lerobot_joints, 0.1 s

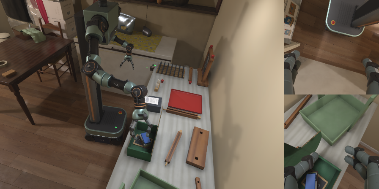R joints 15 60 67 29 -72 135, 470 -774 1083, 18 -54 -82, -88 -46 12, 55, tips 0 -37 146, 12 35 147, -12 35 147. L joints -38 26 109 29 -74 17, 180 321 808, -9 -10 -99, -98 -18 11, 126, tips 0 75 145, 12 -74 147, -12 -74 147. Torso joints 872. Base. Camera 487 -1314 1831, -5 76 -65, 99 13 8
{"right_j1.pos": 14.7, "right_j2.pos": 60.4, "right_j3.pos": 67.2, "right_j4.pos": 28.9, "right_j5.pos": -72.1, "right_j6.pos": 134.6, "right_grip.pos": 43, "right_thumb_x.pos": 0.0, "right_thumb_y.pos": -36.6, "right_thumb_z.pos": 145.7, "right_index_x.pos": 11.5, "right_index_y.pos": 35.4, "right_index_z.pos": 146.7, "right_middle_x.pos": -11.5, "right_middle_y.pos": 35.2, "right_middle_z.pos": 147.2, "left_j1.pos": -38.2, "left_j2.pos": 26.1, "left_j3.pos": 109.4, "left_j4.pos": 28.6, "left_j5.pos": -74.0, "left_j6.pos": 17.4, "left_grip.pos": 100, "left_thumb_x.pos": 0.0, "left_thumb_y.pos": 75.1, "left_thumb_z.pos": 145.4, "left_index_x.pos": 11.5, "left_index_y.pos": -74.1, "left_index_z.pos": 146.5, "left_middle_x.pos": -11.5, "left_middle_y.pos": -74.1, "left_middle_z.pos": 146.5, "t1.pos": 871.6, "forward.pos": 0.0, "left.pos": 0.0, "turn_left.pos": 0.0}

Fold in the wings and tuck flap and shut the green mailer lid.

{"right_j1.pos": 14.8, "right_j2.pos": 60.4, "right_j3.pos": 67.1, "right_j4.pos": 29.0, "right_j5.pos": -72.0, "right_j6.pos": 134.5, "right_grip.pos": 43, "right_thumb_x.pos": 0.0, "right_thumb_y.pos": -36.6, "right_thumb_z.pos": 145.7, "right_index_x.pos": 11.5, "right_index_y.pos": 34.7, "right_index_z.pos": 146.9, "right_middle_x.pos": -11.5, "right_middle_y.pos": 35.5, "right_middle_z.pos": 147.2, "left_j1.pos": -38.2, "left_j2.pos": 26.1, "left_j3.pos": 109.5, "left_j4.pos": 28.5, "left_j5.pos": -74.0, "left_j6.pos": 17.4, "left_grip.pos": 100, "left_thumb_x.pos": 0.0, "left_thumb_y.pos": 75.2, "left_thumb_z.pos": 145.4, "left_index_x.pos": 11.5, "left_index_y.pos": -74.1, "left_index_z.pos": 146.5, "left_middle_x.pos": -11.5, "left_middle_y.pos": -74.1, "left_middle_z.pos": 146.5, "t1.pos": 871.6, "forward.pos": -3.8, "left.pos": -51.8, "turn_left.pos": -0.4}
